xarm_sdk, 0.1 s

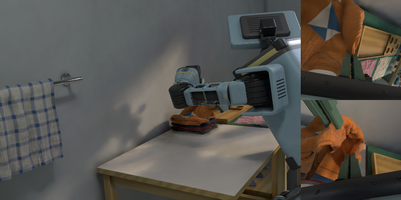R 563 -156 852, 88 17 -45, 38 -82 43, 2. L 579 -103 913, 18 -53 -83, 9 -83 55, 4. Base. Camera -501 1437 1280, 68 -71 -18, -73 -68 -7
right.set_servo_cartesian([563.0, -156.3, 851.9, 136.2, -51.6, 61.7])
right.set_gripper_position(17)
left.set_servo_cartesian([578.9, -103.1, 913.1, 146.4, -5.7, 10.3])
left.set_gripper_position(30)
base.move(0.0, 0.0, 0.0)

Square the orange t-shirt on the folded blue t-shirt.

right.set_servo_cartesian([562.7, -153.1, 850.8, 131.9, -48.7, 66.5])
right.set_gripper_position(24)
left.set_servo_cartesian([579.3, -101.0, 917.0, 146.0, -5.5, 10.3])
base.move(-0.1, 0.1, 0.0)
